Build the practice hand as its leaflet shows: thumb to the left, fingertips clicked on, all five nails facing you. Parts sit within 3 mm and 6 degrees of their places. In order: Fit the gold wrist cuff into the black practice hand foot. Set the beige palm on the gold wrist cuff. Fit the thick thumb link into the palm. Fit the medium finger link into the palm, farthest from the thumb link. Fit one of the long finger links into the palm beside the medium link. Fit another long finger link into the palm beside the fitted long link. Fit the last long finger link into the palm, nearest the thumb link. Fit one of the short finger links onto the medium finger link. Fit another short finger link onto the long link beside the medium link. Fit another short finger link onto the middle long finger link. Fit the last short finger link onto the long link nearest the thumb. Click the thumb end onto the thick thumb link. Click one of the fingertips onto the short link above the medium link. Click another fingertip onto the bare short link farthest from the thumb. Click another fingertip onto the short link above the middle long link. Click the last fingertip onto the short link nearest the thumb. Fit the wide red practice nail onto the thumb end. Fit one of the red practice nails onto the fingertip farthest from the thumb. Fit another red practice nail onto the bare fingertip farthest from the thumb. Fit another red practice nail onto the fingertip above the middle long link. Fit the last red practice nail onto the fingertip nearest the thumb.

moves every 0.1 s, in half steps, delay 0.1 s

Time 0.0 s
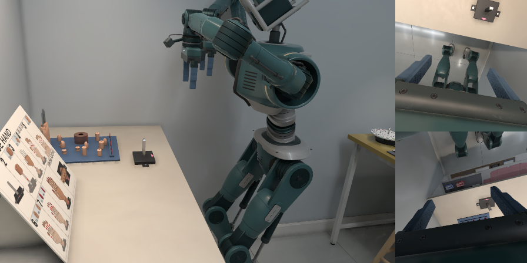C520 R512563602500600500523500403110e541484668 L496564546499600500477500597110e523518476

hold
B500500504
B500500514
B500499529
B500499543
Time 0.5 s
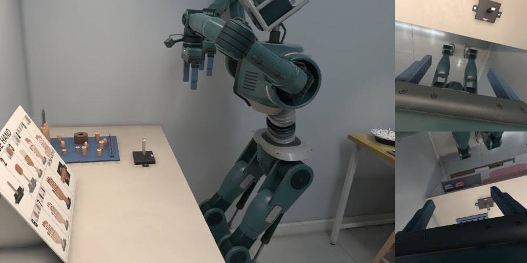C520 R511563601500600500525500403110e539484667 L497564544499600500475500597110e525518475

B501499555
B501499564
B501498571
B500498575
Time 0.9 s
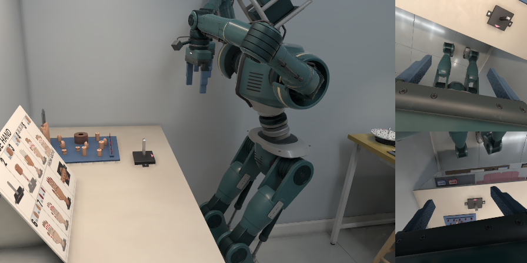C520 R507563589500600500541500409110e526484660 L503564531499600500459500591110e540518468

B500498575
B501499573
B501499568
B501499560
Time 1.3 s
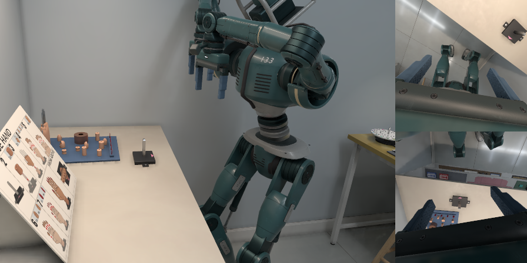C520 R506563574500600500560500420110e508484647 L515564516499600500440500580110e565518463

B500499549
B500499537
B500499523
B500500510
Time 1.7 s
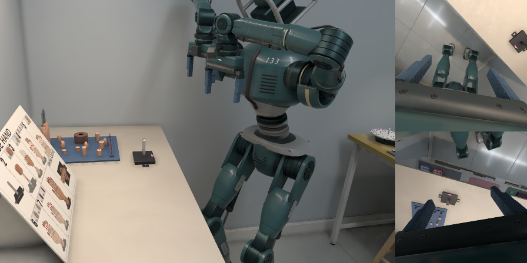C520 R507563564500600500570500429110e498484636 L523564508499600500430500571110e582518463

B499499507
B498497515
B497494527
B495491539
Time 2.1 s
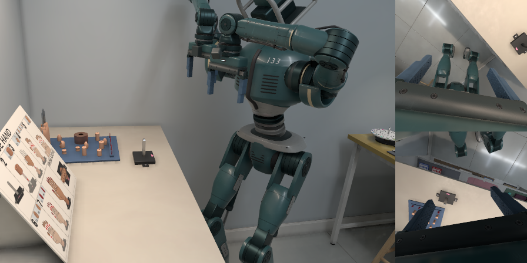C520 R507563563500600500573500432110e496484634 L526564507499600500427500568110e586518464

B493489549
B492487557
B492486564
B491485571
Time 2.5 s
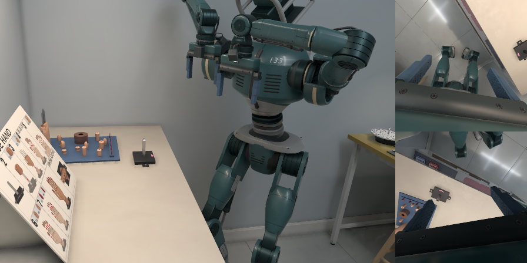C520 R509563558500600500582500443110e488484627 L535564506499600500418500557110e600518471

B491484576
B490482580
B490482581
B490482581
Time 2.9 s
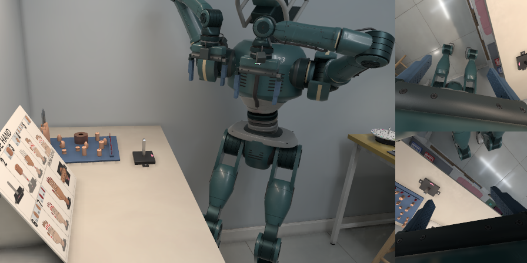C520 R512563551500600500593500464110e477484614 L550564506499600500407500537110e620518486

B490483579
B491483576
B491484571
B492486565
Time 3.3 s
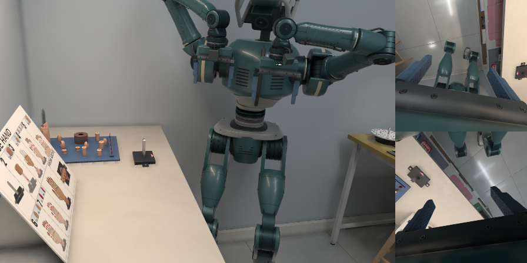C520 R518563544500600500599500486110e468484597 L565564509499600499401500514110e638518506

B493488557
B494490549
B495492539
B496494528
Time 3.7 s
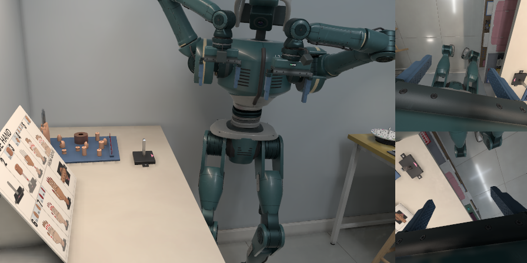C520 R522563541500600500600500502110e465484584 L575564514500600499400500498110e648518524

B497496517
hold
hold
hold
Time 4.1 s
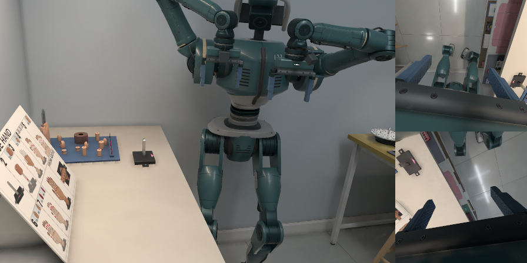C520 R523563540500600500600500506110e464484580 L577564515500600499400500494110e650518530

hold
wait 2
R500498500
R500494500498504498500
R498490500499508496500
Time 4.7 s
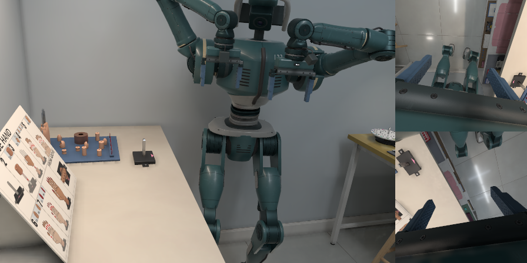C520 R523563540500600500600500506110e464484580 L577564515500600499400500494110e650518530

R498486500497512493500
R498480500497516491500
R498474500496520487500
R496470501496522485500
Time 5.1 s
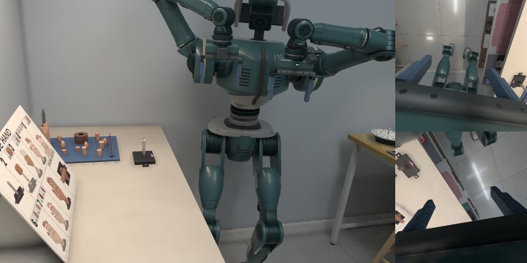C520 R523560540505600498600495498110e461485583 L577564515500600499400500494110e650518530

R495464503495524483500
R497460506495526481500
R497458508497528477500
R496454510498528473500
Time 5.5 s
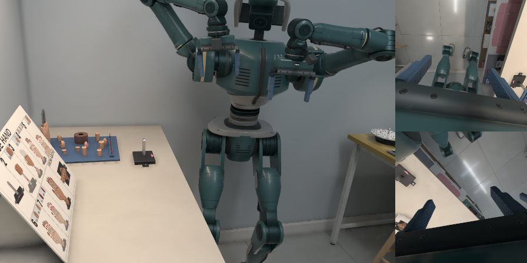C520 R522552541516598492597482481110e454491591 L577564515500600499400500494110e650518530

R496450514498528471500
R495448519501528470500
R496448524503526466500
R496448528506522464500e461562530
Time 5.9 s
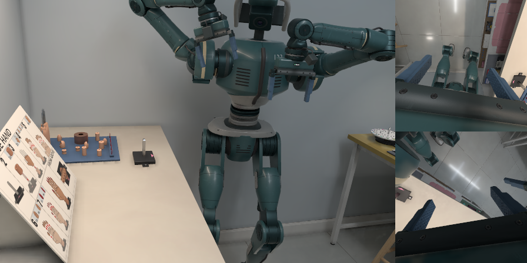C520 R521541544535593486585463462110e445501599 L577564515500600499400500494110e650518530

R495446534507520465500
R494446540510516463500
R493448543510512463500
R493450547512508463500
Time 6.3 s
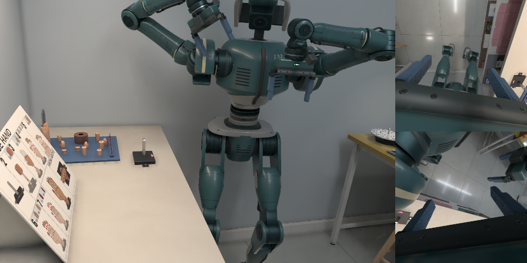C520 R520530551556581484565444448110e437515604 L577564515500600499400500494110e650518530

R493452556515502466500
R492454566517498470500e472570469
R489458573516494474500e474570458
R487464583518488478500e478564446
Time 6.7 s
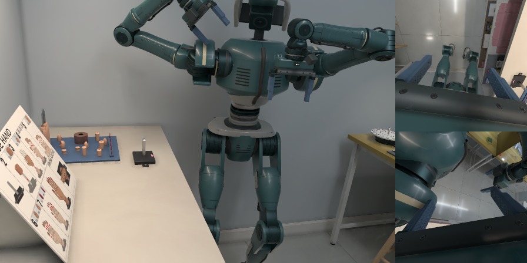C520 R518519563575566489548436440110e430532601 L577564515500600499400500494110e650518530

R484472593517484484500e485552441
R478482602513484492500e490540432
R473494609512482500500e495530428
R464508612509482505500e499518425
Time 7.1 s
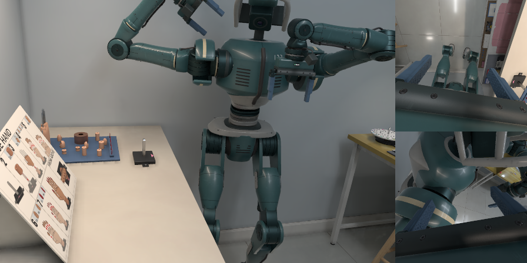C520 R515513582582557503546437438110e426543589 L577564515500600499400500494110e650518530

R457522609506484511500e507508426
R450538600503486519500e510496425
R446550589501488522500e515480427
R442556574496492526500e518470434
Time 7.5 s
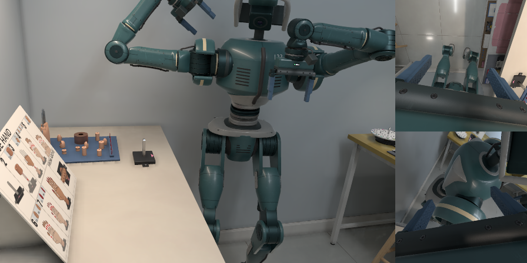C520 R506518605577562515557444440110e427545573 L577564515500600499400500494110e650518530

R438560561494496527500e522460439
R438564547491498529500e522458447
R438562533489502529500e525450455
R438560521486504528500e526448464
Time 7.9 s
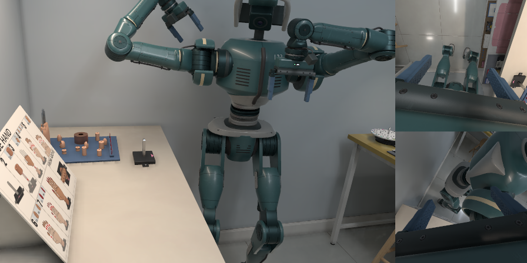C520 R493530619563576515569454445110e431537561 L577564515500600499400500494110e650518530

R442556509484508528500e527444472
R445550502484510526500e527444480
R448544494482510524500e526446486
R453536489482510522500e526450492
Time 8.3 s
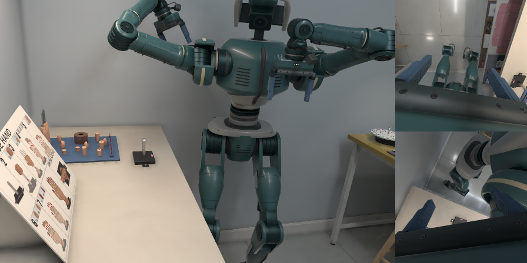C520 R481542621547588502574462445110e437526554 L577564515500600499400500494110e650518530

R457530487483510518500e525454496
R464526486483510516500e522458499
R468520485484510512500e520462501
R474514486486508510500e518468503
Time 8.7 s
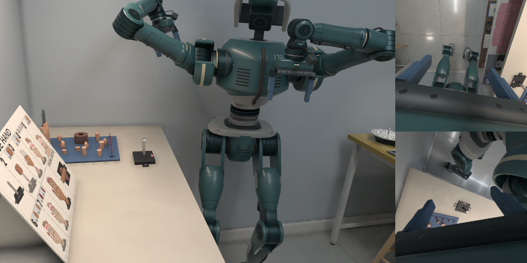C520 R471549619534593487575465444110e442516553 L577564515500600499400500494110e650518530

R479510489491506509500e516474504
R485508492493506507500e512480504
R489504494493504503500e506486503
R494502497496502501500
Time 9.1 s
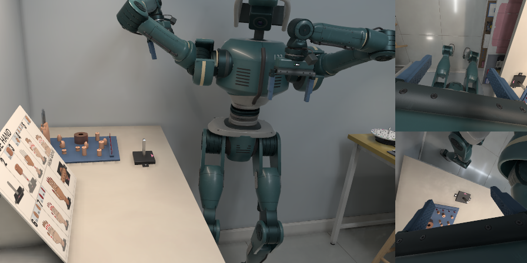C520 R467552616528594478574465443110e445511554 L577564515500600499400500494110e650518530

hold
hold
R500500500
R498502500500498500500
R490504500500492500500e511492494
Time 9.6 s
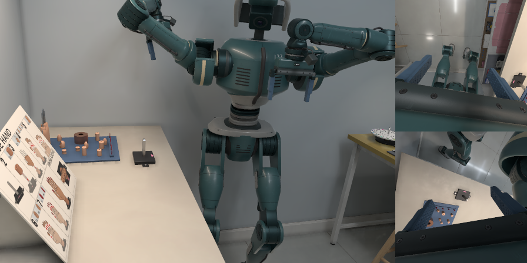C520 R466552616527593476574464443110e445510554 L577564515500600499400500494110e650518530

R477508503500482502500e522480487
R463514502501470504500e533470483
R446518498501462506500e546462479
R427520487502454510500e558456477
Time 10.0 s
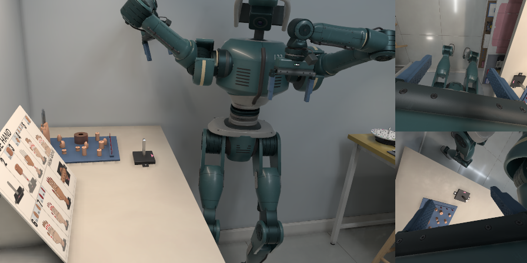C520 R462554616528594479581465453110e449506552 L577564515500600499400500494110e650518530

R411520474503446517500e568452476
R402514456505444521500e574452477
R396506439506444525500e580456480
R400498424506448529500e579460484
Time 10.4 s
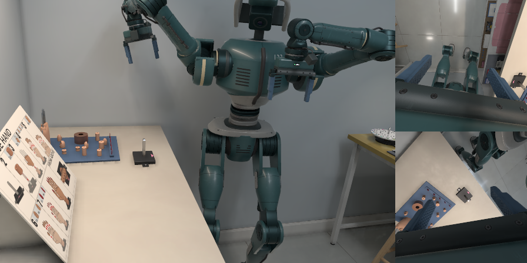C520 R444558611524597491596475486110e463497547 L577564515500600499400500494110e650518530

R412490417504454529500e573466489
R427486420502462527500e562474493
R447486435501472520500e549482497
R470490457500484514500e530488501
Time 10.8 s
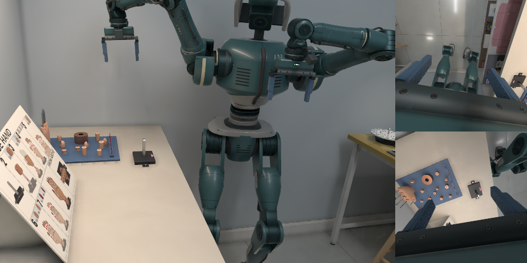C520 R425556594506600500598494519110e478490545 L577564515500600499400500494110e650518530

R487494480
R497498495500498502500
hold
hold
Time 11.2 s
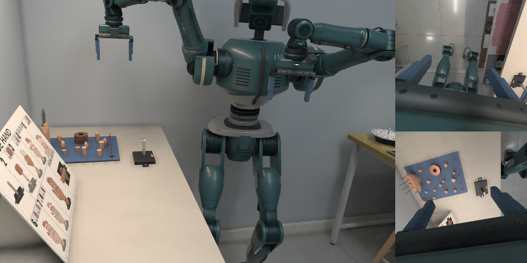C520 R421555588500600500597500526110e482488544 L577564515500600499400500494110e650518530

hold
R500508500e500508502 L500508500e500508500
R500524500e500522502 L500524500e500524500
R500540500e500536500 L500540500e500538500
R500548500e498544500 L500548500e500544498
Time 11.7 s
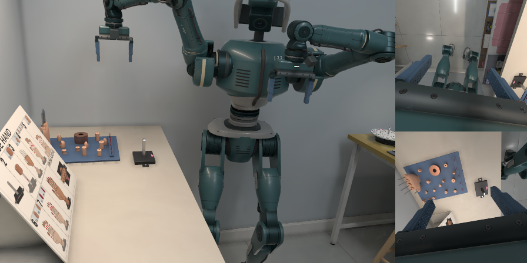C520 R421556588500600500596500526110e482490545 L577565515500600499400500494110e650520530

R500550500e498544500 L500550500e500546498
R500544500e500542500 L500544500e500544500
R500530500e504538501 L500528500e500536502
Re504522501
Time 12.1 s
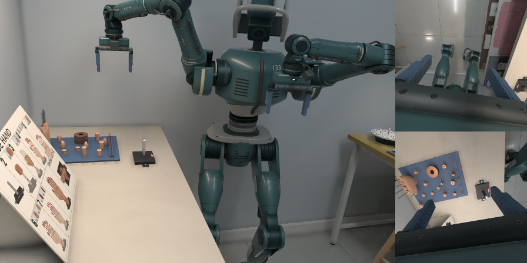C520 R421568588500600500596500526110e481499545 L577577515500600499400500494110e650529530

L500500500
hold
hold
hold
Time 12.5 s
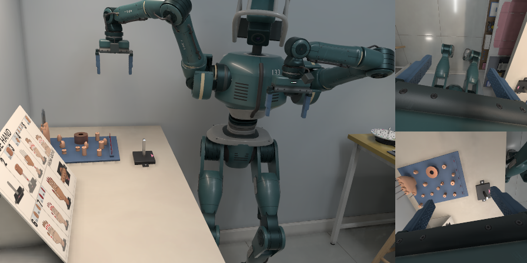C520 R421569588500600500596500526110e482502545 L577578515500600499400500494110e650532530

R490520500502500500460
R474544498504500501500
R456572495506500503500
R444590495510500504500
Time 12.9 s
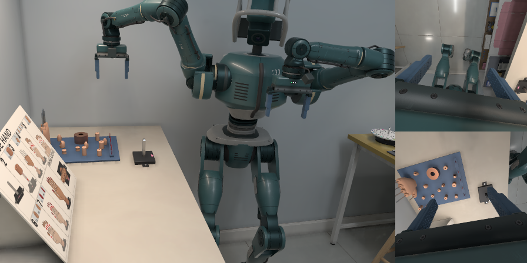C520 R417575588500600502596500526094e479504544 L577578515500600499400500494110e650532530

R440602497512500504500
R436606496512500504500
R434608496512498504500e434552498
R436606496512498504500e435556502
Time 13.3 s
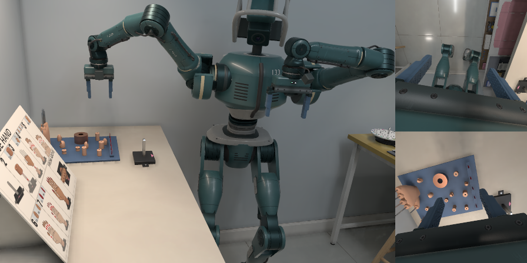C520 R404597587498599510596499526070e465513542 L577578515500600499400500494110e650532530

R436606494511500506500e437564502
R436606494511500506500
R440598495509500505500
R450586496508500503500
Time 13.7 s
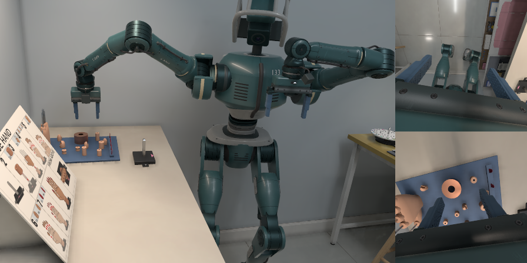C520 R391619586495598518596499527070e452527542 L577578515500600499400500494110e650532530

R468564497
R484542498502498502500
R494520499
R498506500
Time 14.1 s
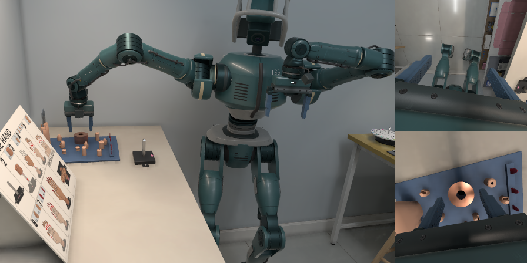C520 R385632586494598521596500527070e445537543 L577578515500600499400500494110e650532530

hold
hold
R500516500500502500500
R502532502
R502540502
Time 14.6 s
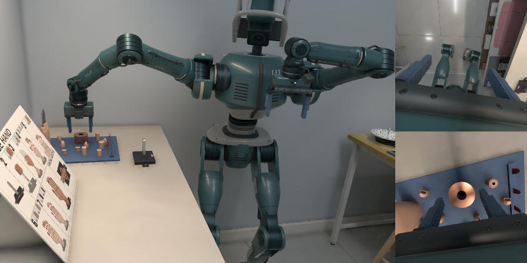C520 R385633586494598521596500527070e444538544 L577578515500600499400500494110e650532530

R500534500
R500520500
hold
hold
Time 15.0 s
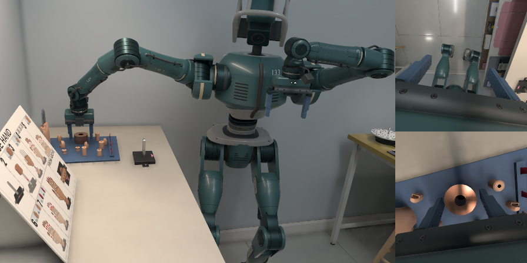C520 R385640586494598521597500526070e442541545 L577578515500600499400500494110e650532530

R500500500500500500475
hold
hold
hold
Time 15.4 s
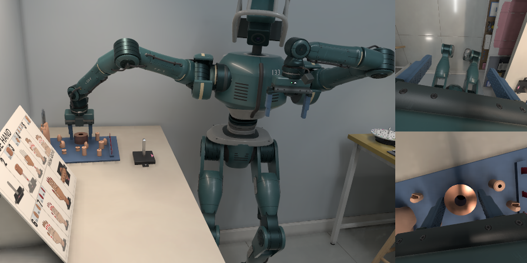C520 R385640586494598521597500526059e442542545 L577578515500600499400500494110e650532530

hold
hold
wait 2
R500476500
R502450498
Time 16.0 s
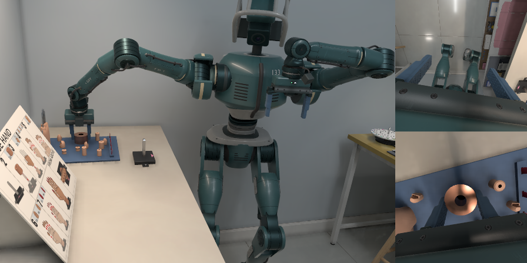C520 R385640586494598521597500526054e442542545 L577578515500600499400500494110e650532530

R513434494
R532436489
R567450474
R599466463e577440457
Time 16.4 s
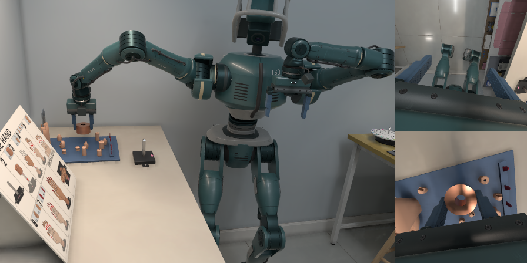C520 R390627584494598521596501526054e448534541 L577578515500600499400500494110e650532530

R616474455e590442457
R620478454e597448460
R623478452e607456462
R623478452e614460467
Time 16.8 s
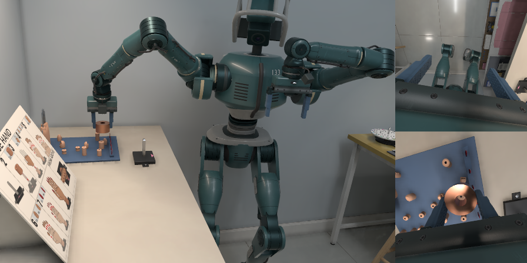C520 R414621575493598521597501526054e466522533 L577578515500600499400500494110e650532530

R622478454e622468472
R618482456e627478479
R614488455e627488487
R608494458e622494495
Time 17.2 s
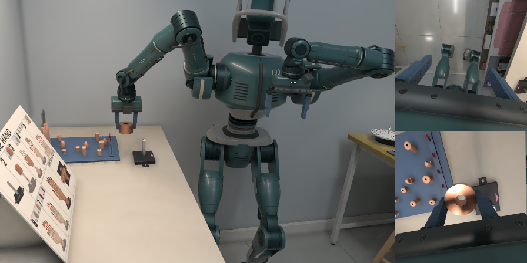C520 R439617565493598521597501526054e491515527 L577578515500600499400500494110e650532530

R584500468e597500499
R558504479e569504501
R532504489500500498500e536502504
R511500496e512500502
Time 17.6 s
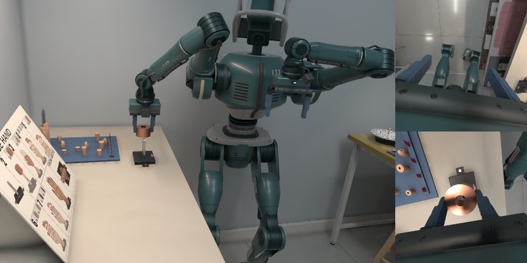C520 R456617559494598521597500526053e513515526 L577578515500600499400500494110e650532530

Re500498500 L500500500
hold
R500502498
R498512498
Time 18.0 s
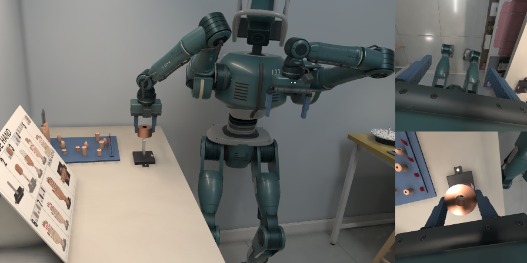C520 R456617558494598521596500526053e514515526 L577578515500600499400500494110e650532530

R497522495502500502500
R499524496
R500526498
R500536500
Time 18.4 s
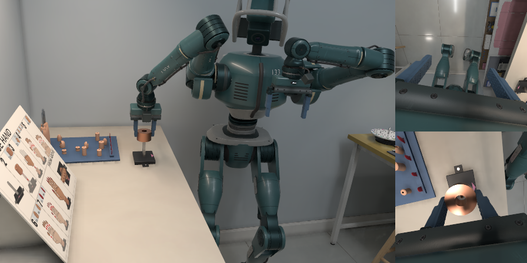C520 R456621558493597522597501526053e512517525 L577578515500600499400500494110e650532530

R500548500
R500558500e439514489
R500560500e432516492
R500550500e444516493
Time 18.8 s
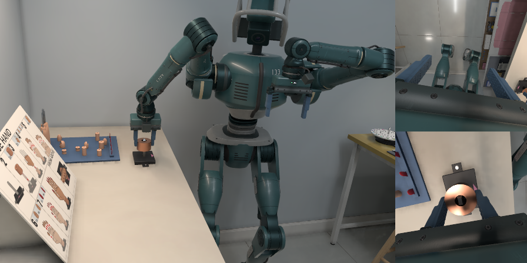C520 R456632558493597522597501526054e503520522 L577578515500600499400500494110e650532530

R500536500e462516494
R500518500
hold
hold
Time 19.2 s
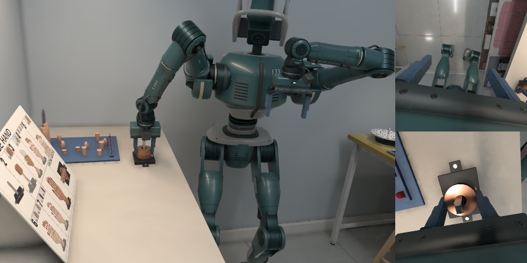C520 R456638558494597522597500526054e494523521 L577578515500600499400500494110e650532530

hold
R500500500
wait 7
R500500500500500500510
hold
hold
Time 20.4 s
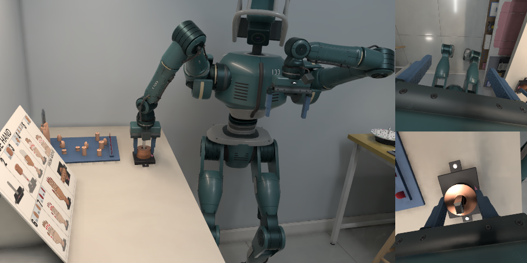C520 R456638558493597522597501526059e494523521 L577578515500600499400500494110e650532530

hold
R500494500
R500470500
R498442500
